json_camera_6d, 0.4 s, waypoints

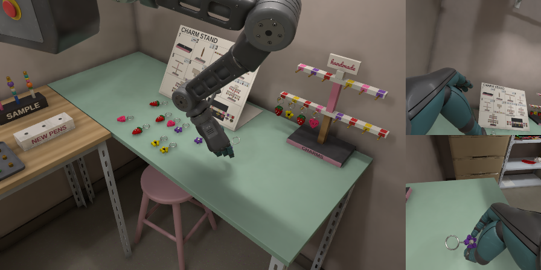R 79 45 1017, 36 45 82, 37 74 -56, 15, tips 15 27 124, 15 68 125, 6 44 63, -10 42 57. L -543 -370 1126, 83 54 15, -45 79 -41, 96, tips 15 12 123, 21 -106 124, 4 -106 125, -13 -107 122. Base. Camera 724, 0 -79 -61
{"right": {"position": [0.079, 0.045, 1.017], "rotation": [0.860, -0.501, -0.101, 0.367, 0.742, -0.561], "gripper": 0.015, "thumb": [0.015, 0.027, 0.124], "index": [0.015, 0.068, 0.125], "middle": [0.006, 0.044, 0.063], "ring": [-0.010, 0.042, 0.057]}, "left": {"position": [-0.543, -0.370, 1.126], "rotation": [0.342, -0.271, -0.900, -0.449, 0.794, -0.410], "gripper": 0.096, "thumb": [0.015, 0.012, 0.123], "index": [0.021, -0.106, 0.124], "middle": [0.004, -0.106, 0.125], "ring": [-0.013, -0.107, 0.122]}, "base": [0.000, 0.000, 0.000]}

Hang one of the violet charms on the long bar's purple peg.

{"right": {"position": [0.236, 0.033, 1.020], "rotation": [0.642, -0.596, -0.482, 0.474, 0.803, -0.362], "gripper": 0.000, "thumb": [0.016, 0.040, 0.120], "index": [0.017, 0.055, 0.122], "middle": [0.006, 0.045, 0.063], "ring": [-0.010, 0.042, 0.057]}, "left": {"position": [-0.543, -0.370, 1.126], "rotation": [0.343, -0.271, -0.900, -0.449, 0.794, -0.410], "gripper": 0.096, "thumb": [0.015, 0.012, 0.123], "index": [0.021, -0.106, 0.124], "middle": [0.004, -0.106, 0.125], "ring": [-0.013, -0.107, 0.122]}, "base": [0.000, 0.000, 0.000]}
